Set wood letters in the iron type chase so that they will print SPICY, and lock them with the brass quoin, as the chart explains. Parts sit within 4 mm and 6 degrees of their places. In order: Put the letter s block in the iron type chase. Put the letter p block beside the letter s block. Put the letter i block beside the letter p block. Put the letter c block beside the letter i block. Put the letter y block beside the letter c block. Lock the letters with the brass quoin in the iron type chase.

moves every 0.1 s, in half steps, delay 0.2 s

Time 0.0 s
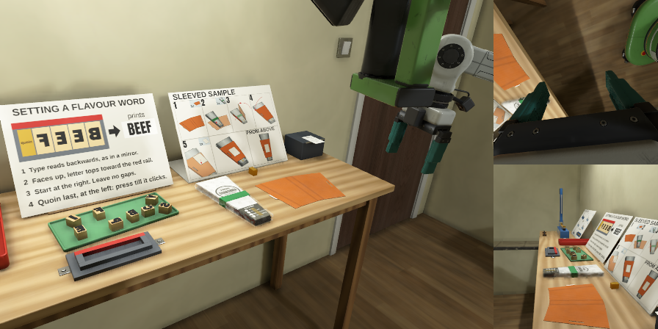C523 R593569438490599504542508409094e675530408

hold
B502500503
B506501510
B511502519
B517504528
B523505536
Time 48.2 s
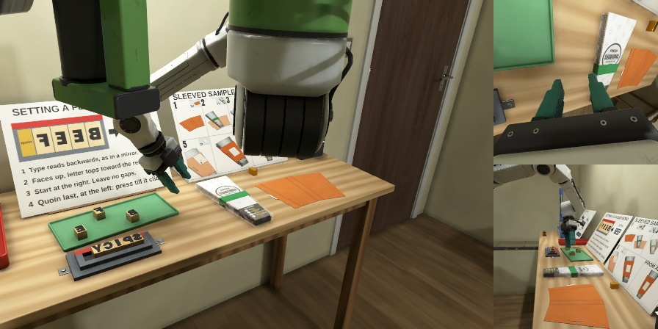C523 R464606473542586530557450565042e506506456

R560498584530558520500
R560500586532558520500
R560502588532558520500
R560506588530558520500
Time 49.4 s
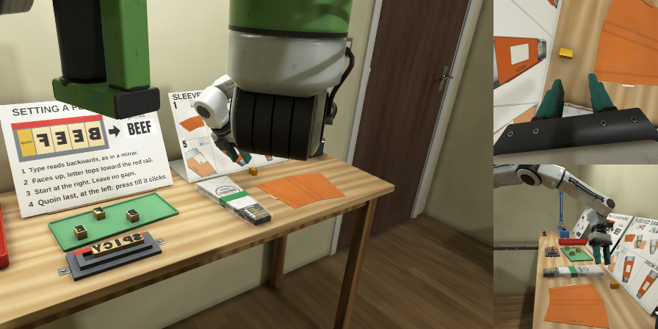C523 R505611531543584532575486436042e526522457

R536526553517526510500
R517524528509514505500
R505514511
R500502504
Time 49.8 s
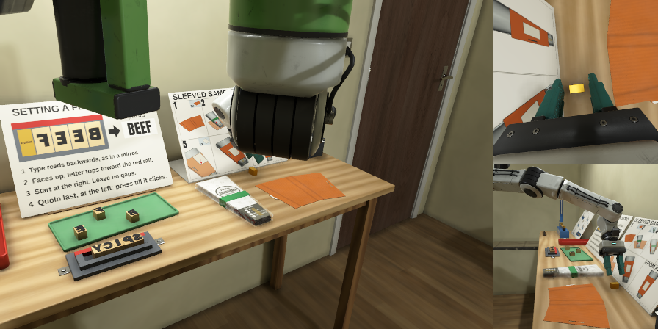C523 R514616543544584532560499420042e522533457

hold
hold
hold
R498516498
R500532498
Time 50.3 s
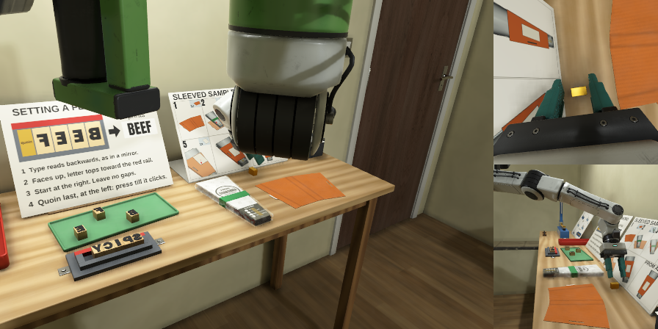C523 R514616544544584532560500420042e521533457

R500538498
R502530498502500500500
R500520498
R500506500
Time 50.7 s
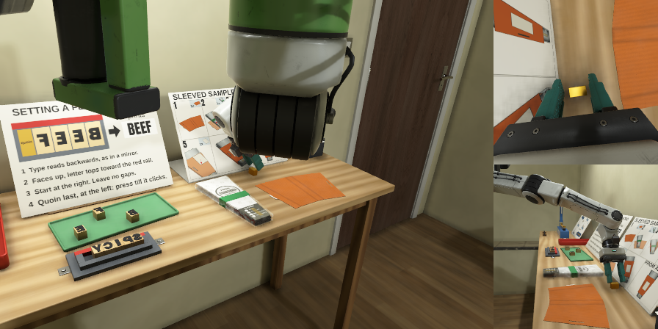C523 R514623543544584532560500420042e519538457

hold
hold
R500498500500500500478
hold
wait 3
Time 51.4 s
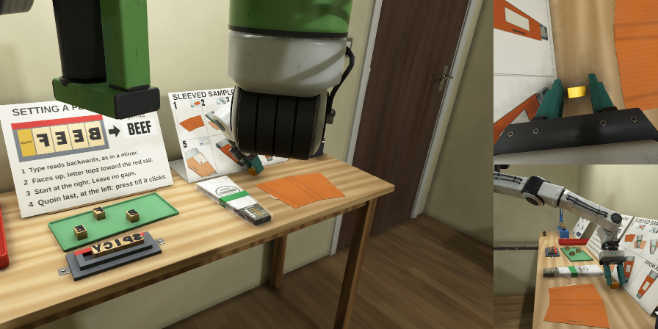C523 R514624543543584533560500420042e519539457

hold
R500496500
R500478498
R498456498500498500500
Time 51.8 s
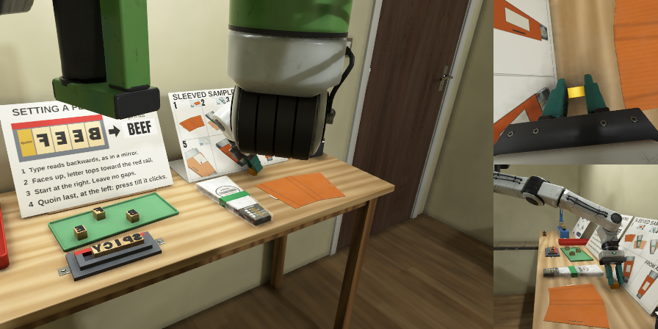C523 R514624543543584533560500420029e519539457

R493438491500488500500
R480436479500474500500
R466452464500454500500
R454474450498438500500
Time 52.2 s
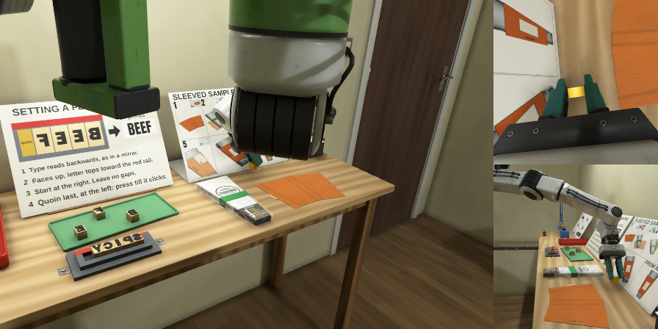C523 R512615542542584536565501424029e527527457

R447486439498430500500
R443488435500428500500
R441488434500428502500e559464475
R441488434498428502500
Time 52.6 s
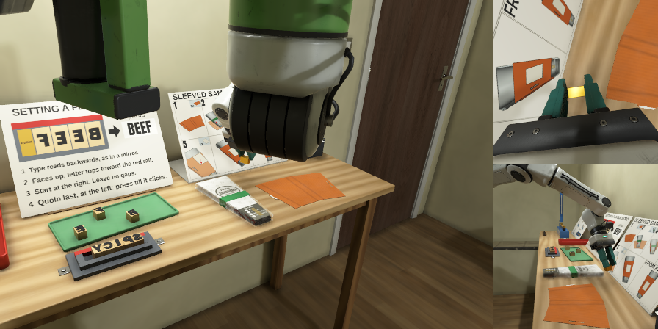C523 R503609531522584550592500460029e541513452

R442488432498428500500
R440490428500428500500
R438490426500428500500
R437490424500428502500
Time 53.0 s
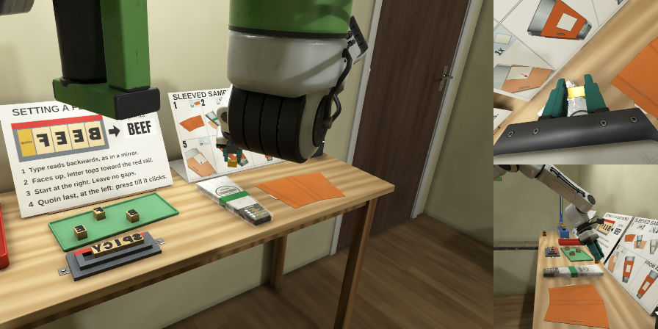C523 R490607517494584554599500511029e550508448

R435492420500428502500e528500485
R437492418500428502500e528508487
R434492415500428500500e523514491
R432492411500428500500
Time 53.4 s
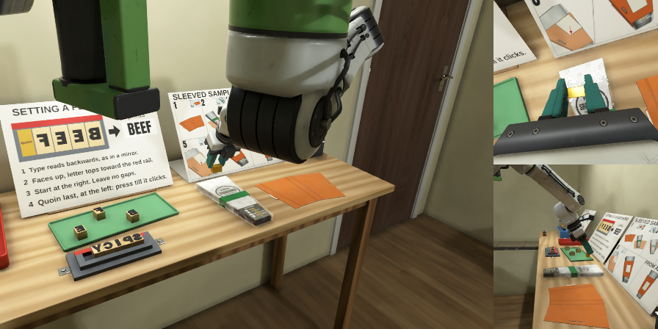C523 R477605500468584544580500560029e556506444

R431494407500426502500
R431494403500426502500
R430498397500430502500
R426500392498432502500
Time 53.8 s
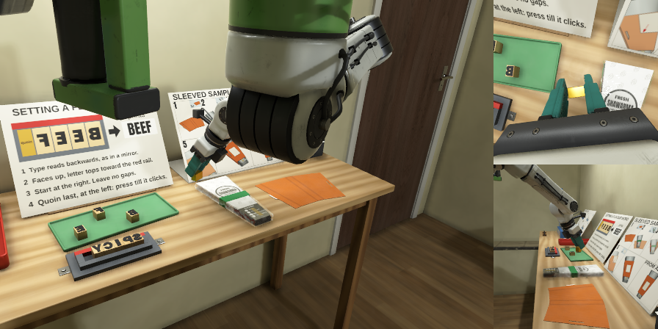C523 R463604481450584522539499592029e560514443

R428502393498438500500
R430504393500444500500
R430508395500452500500
R432512397500460500500
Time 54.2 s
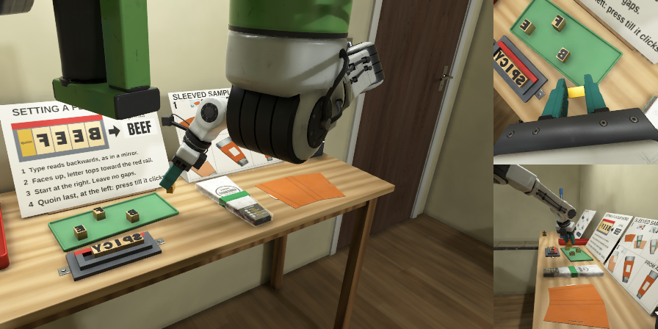C523 R448604458446584496492500600029e554524448

R432516397500466500500
R434516397500472500500
R434516399500474500500
R434516399500474500500
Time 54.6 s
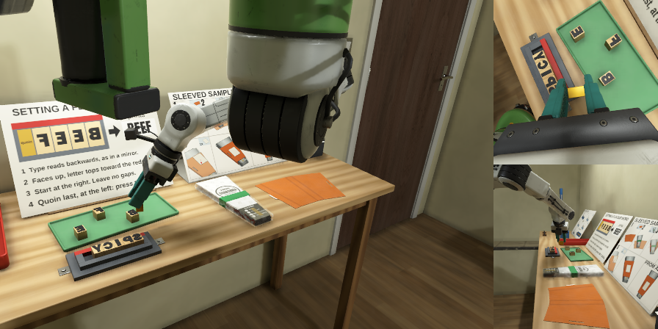C523 R433607436449584481464500593029e537527454

R435520403500474500500
R444524413500476500500
R464532445500486500500
R485536476498494502500
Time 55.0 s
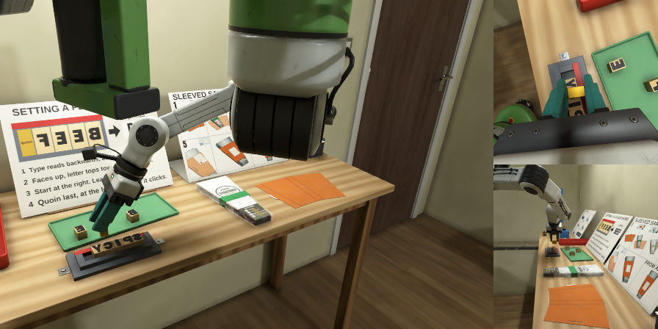C523 R420611415454584472447500585029e516530458

R497526496
R500508498500500500500
hold
hold
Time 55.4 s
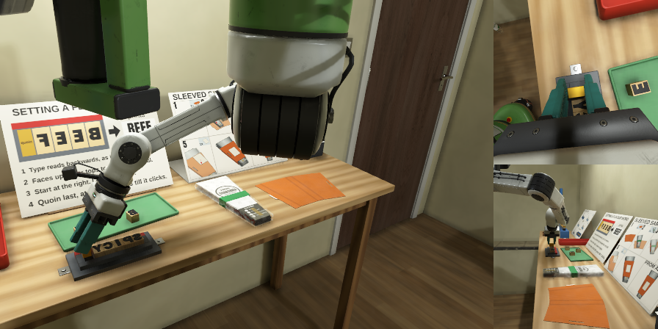C523 R416617410455584469443500582029e512534457

R502500502
R504502502
R503506504
R504506502
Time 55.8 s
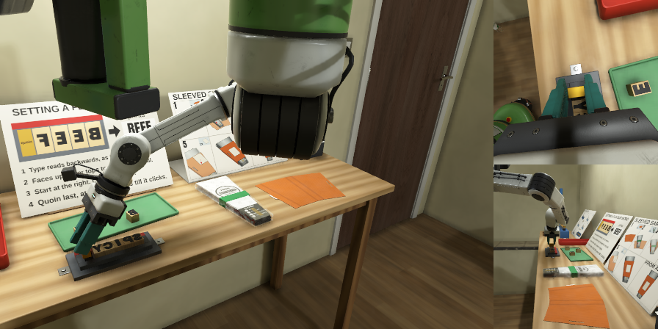C523 R416617410455584469443500582029e512534457

R504506502
R502508500
R500510500
R500510500
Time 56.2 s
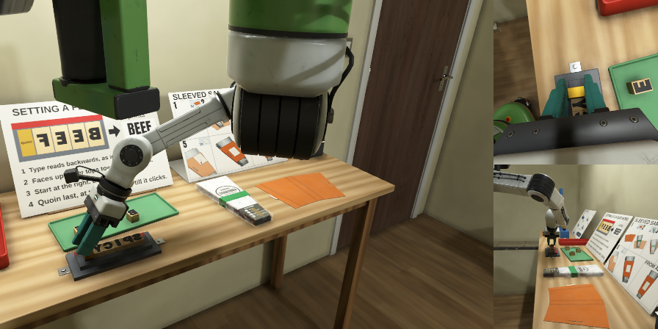C523 R417619410455584469443500582029e513536457

R500510500
R500512500
R500512500
R502514500
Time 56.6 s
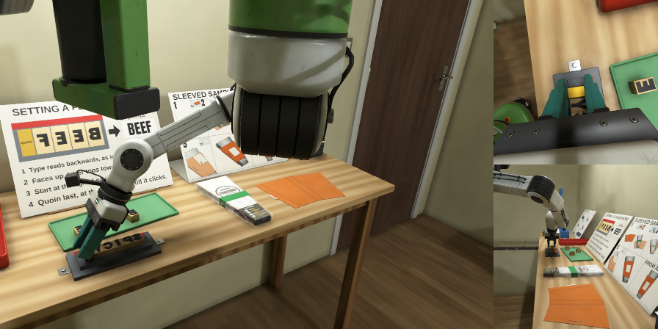C523 R417621410455584469443500582029e513537457

R502518500
R502518500
hold
hold
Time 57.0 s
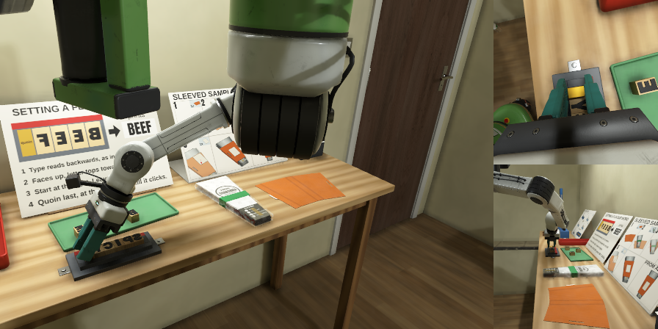C523 R417622410454583469443500582030e513538457

R502508500
R500500500500500500500
R500498500
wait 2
R500496500
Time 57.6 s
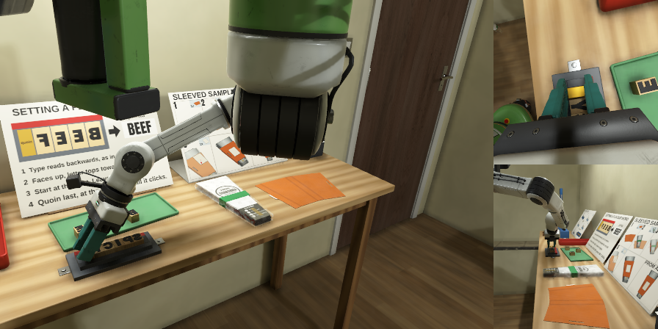C523 R417622410455583469443500582029e513538457

hold
hold
R500498500
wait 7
R500500500500500500526
hold
hold
hold
hold
hold
hold
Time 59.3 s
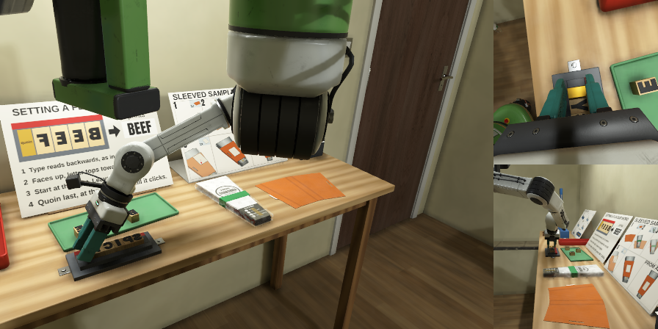C523 R417622410455583468443500582042e513538457

hold
R500494500
R502476500
R504456502
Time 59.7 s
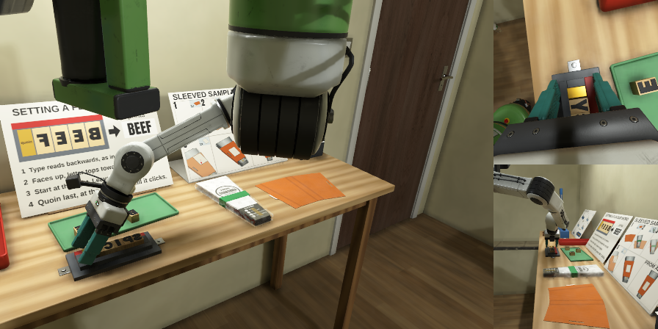C523 R417622410455583468443500582055e513538457

R513434508
R524420515
R535418524
R539428529
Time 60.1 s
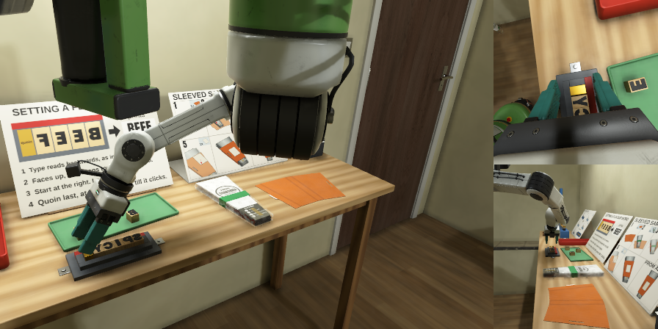C523 R419611412454583469443500582055e518529458

R535448524
R526468515
R513484508
hold
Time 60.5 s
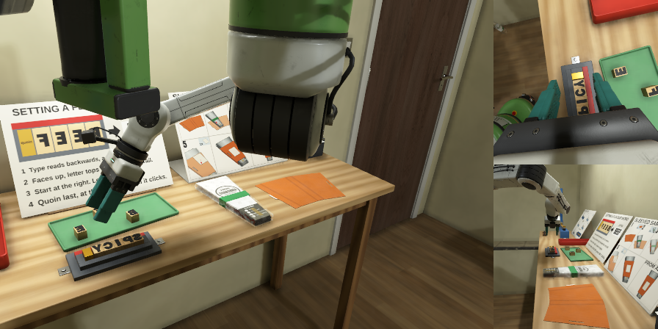C523 R426598417454583469443500582055e530523456

hold
hold
hold
hold
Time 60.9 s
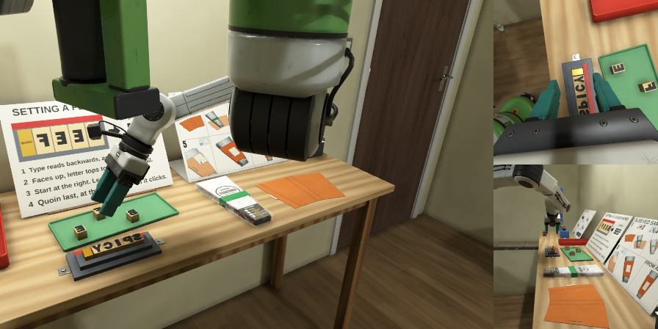C523 R427597417455583469443500582055e530523456

hold
hold
hold
hold
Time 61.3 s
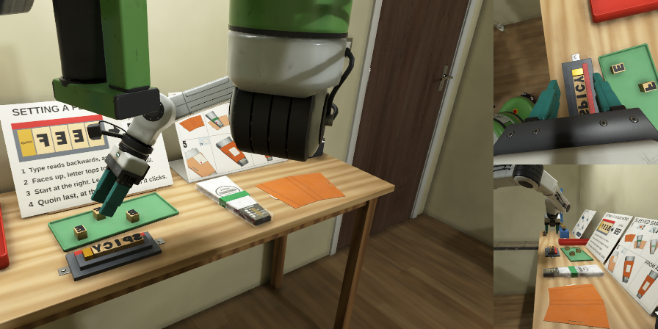C523 R427597417455583468443500582055e530523456

hold
hold
hold
hold
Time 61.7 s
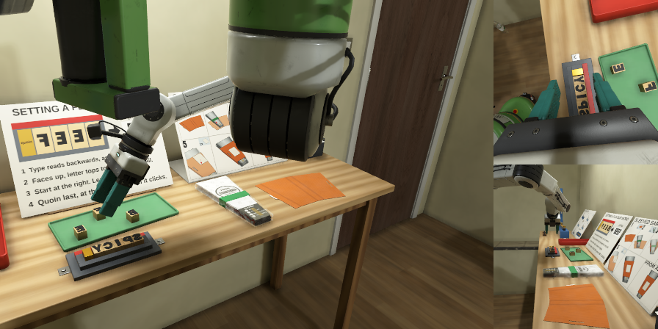C523 R427597417455583468443500582055e530523456

done
